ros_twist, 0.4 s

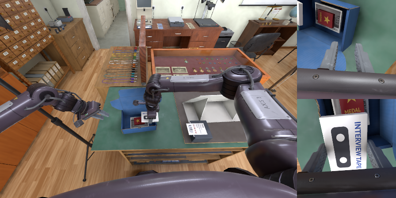R 478 -60 134, 6 6 -100, 100 -7 6, 68. L 469 201 204, 11 -48 -87, -8 87 -49, 30. Base. Camera 133 -8 740, 62 -8 -78, -12 -99 0

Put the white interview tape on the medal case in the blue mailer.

right_twist: {linear: {x: 0.041, y: 0.170, z: -0.055}, angular: {x: -0.14, y: 0.15, z: 0.17}}
right_gripper: {position: 0.062}
left_twist: {linear: {x: 0.000, y: 0.002, z: 0.000}, angular: {x: -0.01, y: 0.00, z: 0.00}}
left_gripper: {position: 0.030}
cmd_vel: {linear: {x: 0.000, y: 0.000}, angular: {z: 0.000}}
